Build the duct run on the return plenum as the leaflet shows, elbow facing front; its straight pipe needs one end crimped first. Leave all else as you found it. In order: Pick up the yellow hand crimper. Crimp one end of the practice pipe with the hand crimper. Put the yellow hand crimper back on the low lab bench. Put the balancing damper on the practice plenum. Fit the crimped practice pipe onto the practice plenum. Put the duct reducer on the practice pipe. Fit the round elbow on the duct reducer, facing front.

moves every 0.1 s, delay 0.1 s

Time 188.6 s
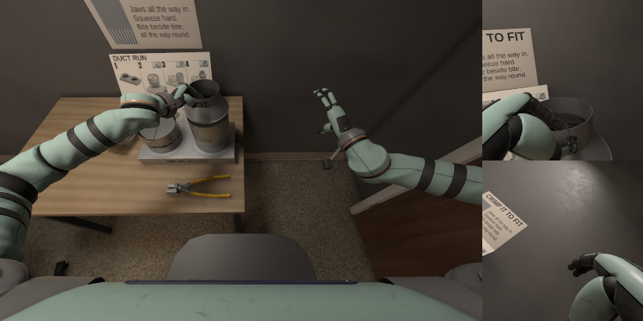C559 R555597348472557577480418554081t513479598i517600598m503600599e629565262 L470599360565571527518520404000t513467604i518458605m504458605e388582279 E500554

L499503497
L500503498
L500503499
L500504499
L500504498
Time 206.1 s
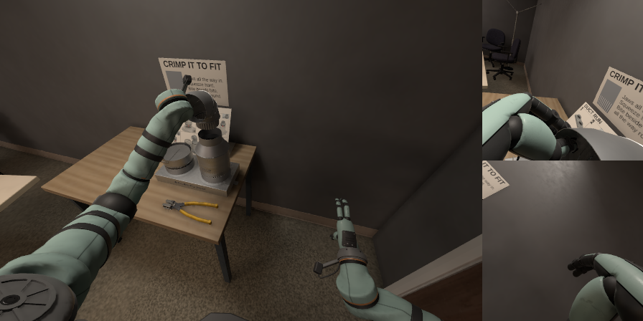C539 R574631324521557579514418556081t513479598i517600598m503600599e613605226 L452568404530546584595498467000t513466604i518458605m503459605e424594314 E520535

hold
hold
hold
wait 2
L500505497502500499500e502508496
L500511496504500499500e503515491
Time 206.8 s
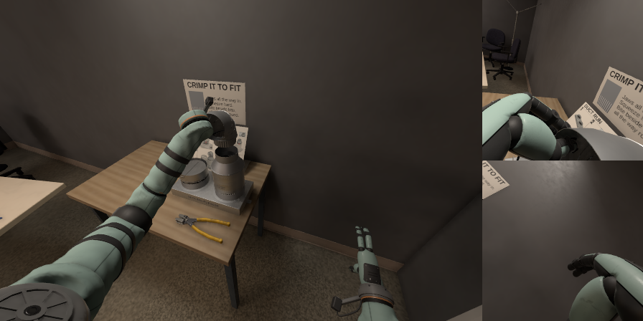C536 R579632320525557578517418555081t513479598i517600598m503600599e613607219 L462569406534546582593498462000t513466604i518458605m503459605e429595317 E523531

L500513496505499500500e501515490
L500513497505499500500e501514490
L500515497504500499500e503516489
L500513496504500499500
L500507497
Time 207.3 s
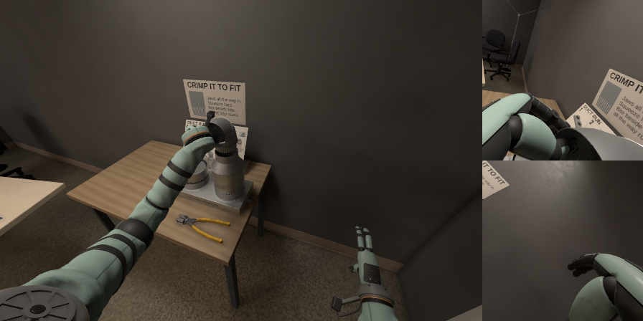C536 R579632320525557578517418555081t513479598i517600598m503600599e613607219 L462577405534539585593501463000t513466604i518458605m503459605e430603312 E523531

hold
hold
hold
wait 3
L499497498
hold
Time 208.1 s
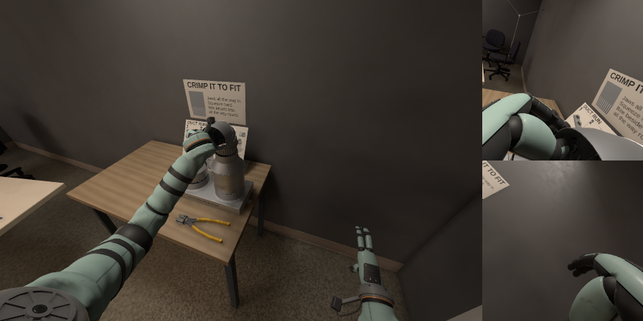C536 R579632320525557578517418555081t513479598i517600598m503600599e613607219 L462579404534537586593501463000t513466604i518458605m503459605e429605310 E523531

hold
hold
L500499499
L499501500
L499503500
L499503500
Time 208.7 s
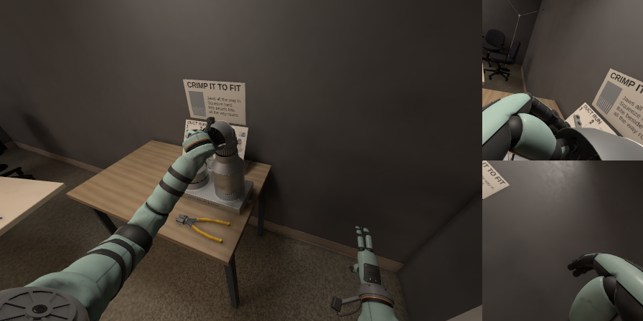C536 R579632320525557578517418555081t513479598i517600598m503600599e613607219 L462580404534537586593501463000t513466604i518458605m503459605e429605310 E523531

L500503498
L500503497
L501503497e506506496
L500502497e509508496
L500502498499500499500e508505498
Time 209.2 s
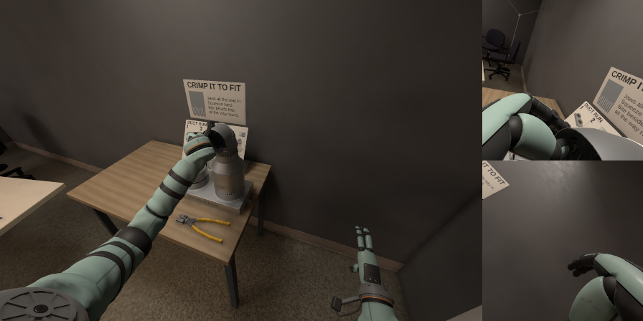C536 R579632320525557578517418555081t513479598i517600598m503600599e613607219 L462582404534537586593501463000t513466604i518458605m503459605e429607309 E523531

L500502501497499499500
L500501502496499499500
L499501502495499499500
L499501502496499499500
L500502501
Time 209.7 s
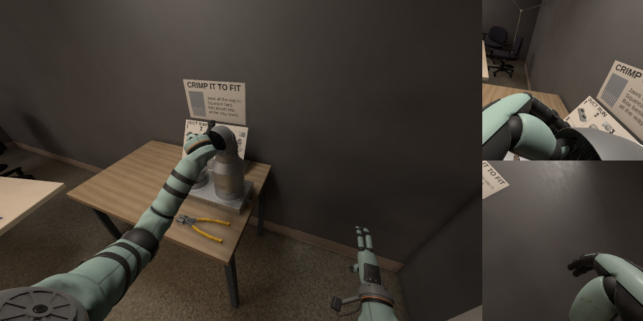C536 R579632320525557578517418555081t513479598i517600598m503600599e613607219 L462585405534542584593498464000t513466604i518458605m503459605e433607309 E523531

L500503499
L499503498
L500503499
L500503499
L500503499
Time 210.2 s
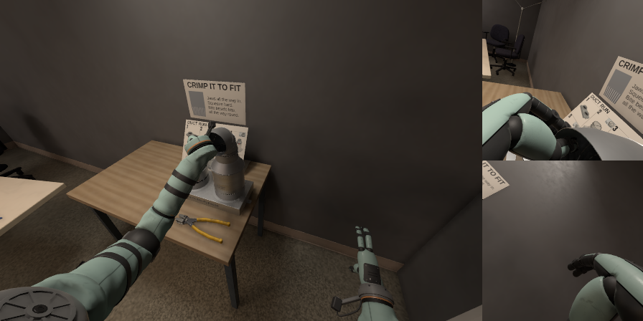C536 R579632320525557578517418555081t513479598i517600598m503600599e613607219 L462587406533543584593497464000t513466604i518458605m503459605e434608309 E523531

L500503499
L500502498
L499501498
hold
hold
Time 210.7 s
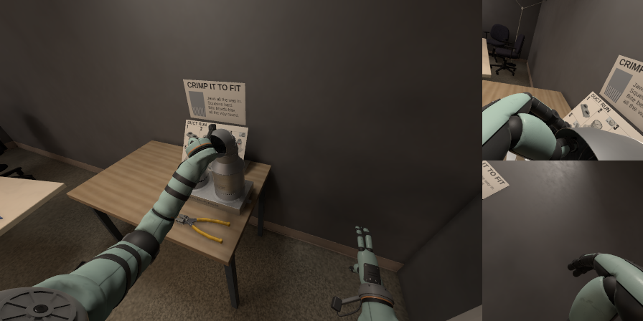C536 R579632320525557578517418555081t513479598i517600598m503600599e613607220 L461589406533543584593497464000t514466604i518458605m503459605e433609308 E523531

hold
L501498501
L502497502t504473486i498515492m501512493
Lt501490496i499505498m500504498
L500498500t500501500i500499500m500499500
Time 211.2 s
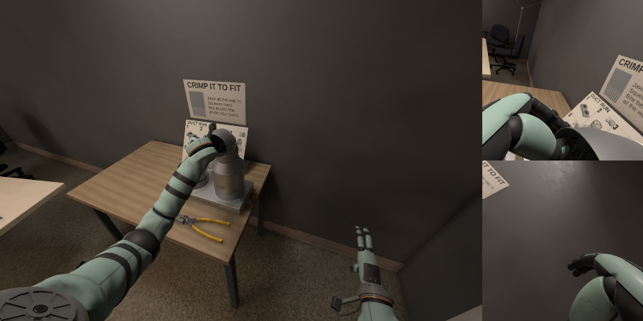C536 R579632320525557578517418555081t513479598i517600598m503600599e613607220 L462589406533543584593497464000t513466604i518458605m504459605e434608309 E523531

Li500499500
Lt501501500i500498500m500499500
Lt501501500i500498500m500498500
Lt500505500i501494500m500493500
Lt500512500i500489500m500486499
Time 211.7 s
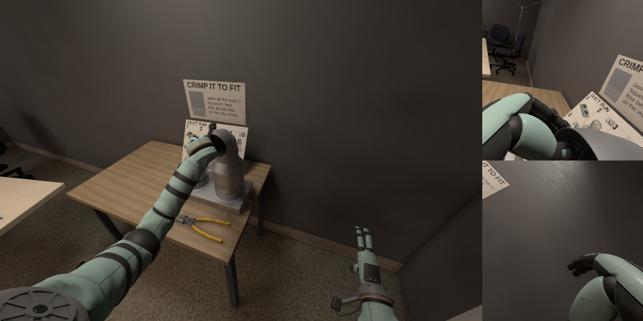C536 R579632320525557578517418555081t513479598i517600598m503600599e613607219 L462589407534543584593497464002t514470604i518455605m503456605e434608309 E523531

Lt499514500i500486500m500486499
Lt499509500m500489500
hold
hold
L499497497i500499500
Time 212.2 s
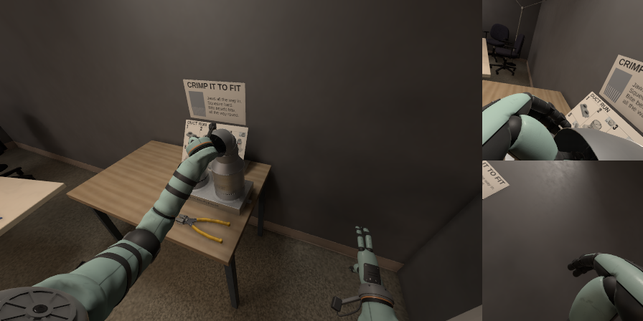C536 R579632320525557578517418555081t513479598i517600598m503600599e613607219 L462589407534543584593497464029t513482604i518440605m503440605e434608309 E523531

L494491485e494503496
L488485472e491508490
L482481468500501500500e490509488
L477482472500502500500e486506488
L464487487500505500500e470499489
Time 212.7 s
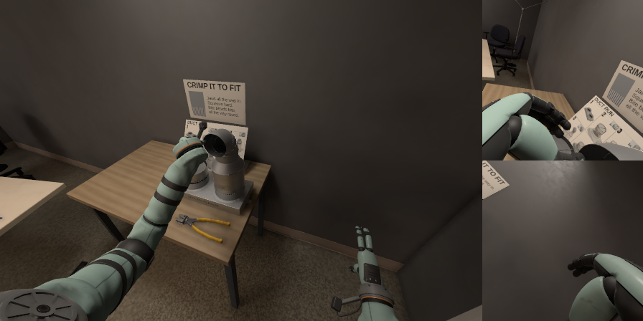C536 R579632320525557578517418555081t513479598i517600598m503600599e613607220 L456583396535543583593497463030t512483604i518440605m503440605e430611305 E523531

L451491502500509500500e454490489
L445493510500511500500e449484488
L444494511500511500500e452481487
L445493511500511500500e457479486
L449492510500510500500e465478488
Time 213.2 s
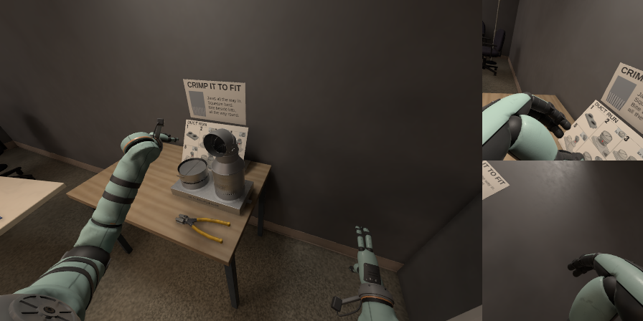C536 R579632320525557578517418555081t513479598i517600598m503600599e613606219 L430579398549544576585496447030t512483604i518440605m503440605e408606298 E523531

L468494505501506500500e480486493
hold
L499498499
hold
hold
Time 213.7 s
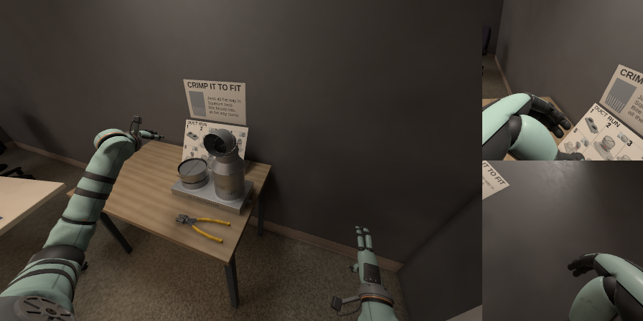C536 R579632320525557578517418555081t513479598i517600598m503600599e613607220 L419578400554543572581497441030t512483604i518440605m503440605e398600295 E523531

hold
hold
L501498499
hold
hold
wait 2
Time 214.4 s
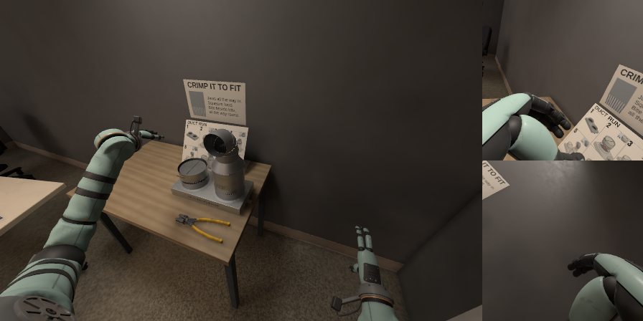C536 R579632320525557578517418555081t513479598i517600598m503600599e613607220 L419578401554543572581497441030t512483604i518440605m503440605e398600295 E523531

hold
hold
hold
hold
hold
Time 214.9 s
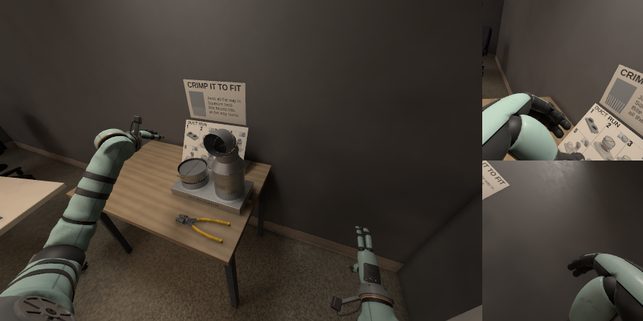C536 R579632320525557578517418555081t513479598i517600598m503600599e613607220 L419578401554543572581497441030t512483604i518440605m503440605e398600295 E523531

done
